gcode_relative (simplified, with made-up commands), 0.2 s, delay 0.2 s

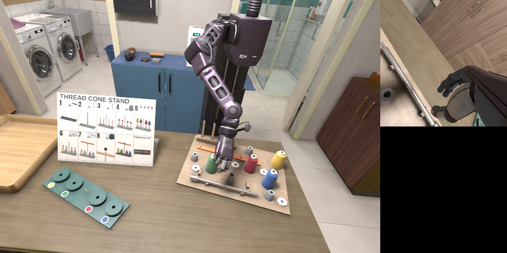R 618 -241 970, -4 -19 -98, 98 -19 -1, 24, tips 13 21 105, 20 57 105, 5 58 105, -9 34 55, -18 32 50. Base. Camera 1073 -465 1516, -77 16 -61, 15 99 7

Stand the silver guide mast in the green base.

G91 G1 X2.5 Y-1.9 Z-17.4 A-0.7 B0.3 C-4.0 S23.8
